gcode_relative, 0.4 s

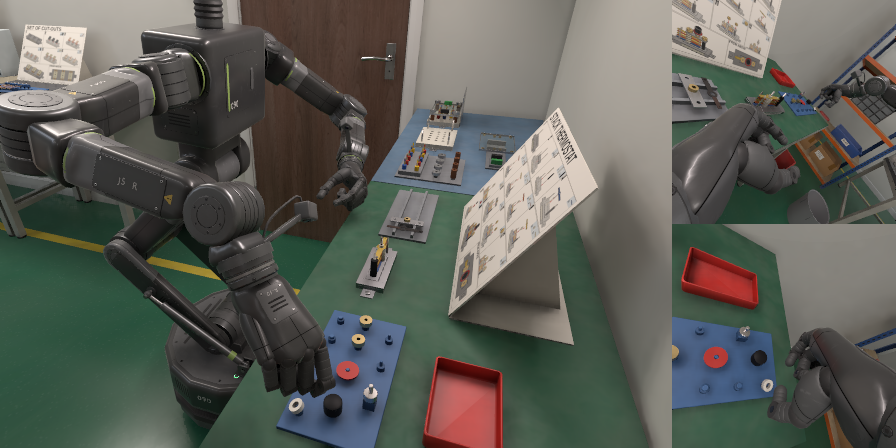R 481 -635 67, 0 0 -100, 86 -52 0, 16, tips 17 25 106, 17 69 107, 6 43 74, -10 40 66, -22 39 59. L 367 -153 70, -42 -88 -21, -90 43 0, 19, tips 15 -23 125, 15 -71 125, 6 -44 74, -10 -40 66, -21 -39 60. Base. Camera 628 -962 491, -25 83 -50, 95 30 1

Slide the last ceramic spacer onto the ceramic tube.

T1 G91 G1 X0.7 Y0.0 Z-6.3 A0.0 B0.0 C0.0 S16.6
T2 G91 G1 X0.0 Y0.0 Z0.0 A0.0 B0.0 C0.0 S19.8
